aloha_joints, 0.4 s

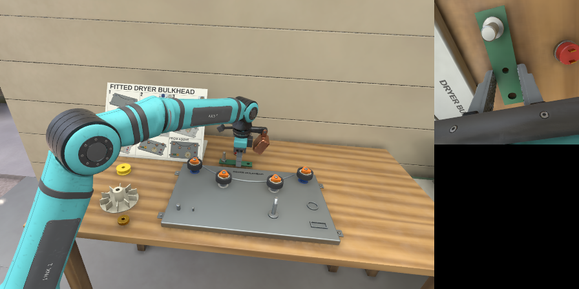R joints 18 24 78 0 77 53, 854 -264 18, 0 0 -100, 95 31 0, 32. Camera 29 -547 595, 78 36 -50, 44 -90 4
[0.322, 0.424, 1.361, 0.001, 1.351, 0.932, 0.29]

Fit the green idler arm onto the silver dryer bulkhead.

[0.324, 0.405, 1.315, 0.002, 1.418, 0.656, 0.00]
